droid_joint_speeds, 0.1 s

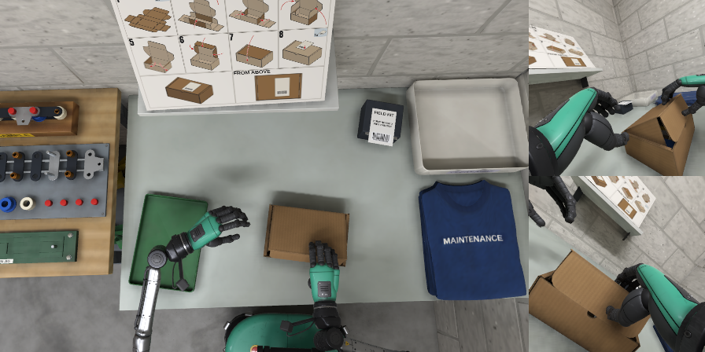R joints 37 32 -64 125 -24 -77 70, 491 -23 126, 59 4 -81, 80 4 59, 46, tips 15 21 124, 21 82 125, 4 81 126, -12 78 122, -28 76 109. L joints 29 43 -16 86 124 -55 -52, 555 181 171, 14 -78 -61, -59 43 -68, 46, tips 15 -16 125, 21 -77 125, 4 -77 126, -13 -78 121, -27 -80 109. Torso joints 271. Base. Camera 494 112 1211, 20 1 -98, 3 -100 0

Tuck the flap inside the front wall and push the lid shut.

[-0.02, 0.03, -0.01, 0.01, -0.05, 0.06, 0.04, 0.67, 0.002, -0.016, 0.006, 0.000, 0.000, 0.000, 0.000, 0.000, 0.000, -0.002, 0.022, 0.000, 0.000, 0.000, 0.000, -0.02, 0.02, 0.01, 0.03, 0.00, 0.01, 0.01, 0.53, 0.000, 0.000, 0.000, 0.000, 0.000, 0.000, 0.000, 0.000, 0.000, 0.000, 0.000, 0.000, 0.000, 0.000, 0.000, -0.001, 0.000, 0.000, 0.00]
